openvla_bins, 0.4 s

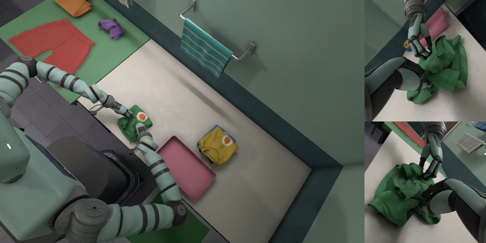R -218 42 1028, -16 11 98, -29 -95 6, 2, tips 13 39 104, 21 52 104, 4 55 105. L -296 -31 1043, 11 36 93, -95 -22 20, 2, tips 13 -42 104, 17 -56 105, 4 -57 104. Base. Camera 1037, 10 -31 -95

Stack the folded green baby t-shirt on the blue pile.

132 116 96 137 125 130 0 128 128 128 128 128 128 128 128 128 133 116 96 126 135 125 0 128 128 128 128 128 128 128 128 128 128 128 128
